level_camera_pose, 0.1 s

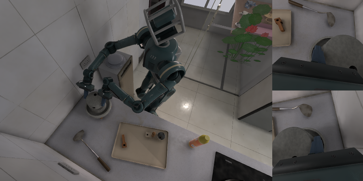R -426 927 508, -25 78 -58, -93 -3 37, 0. L -273 932 441, -28 77 -57, -88 3 47, 0. Base. Camera 1101, 0 85 52, 100 0 0
R394732377475578442407497537000 L432733360472577443412503547000 B500500500

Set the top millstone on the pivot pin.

R400729372479577439406501534000 L428730364467576445413499550000
